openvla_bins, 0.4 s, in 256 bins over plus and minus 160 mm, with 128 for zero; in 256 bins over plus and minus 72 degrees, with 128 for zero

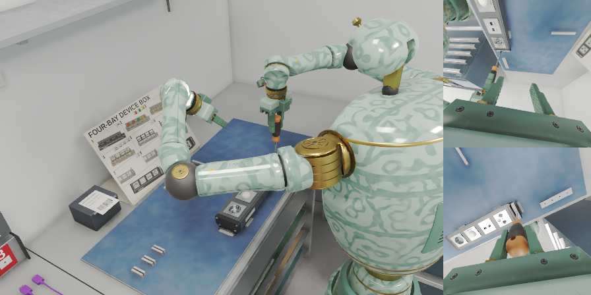R 186 -72 1305, 7 81 58, 71 -44 54, 33. L -16 -87 1229, 55 31 77, -68 -37 64, 55. Base. Camera 904, -8 -82 -56

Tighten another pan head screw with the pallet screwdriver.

128 128 128 134 197 176 0 128 128 128 128 128 128 128 128 128 128
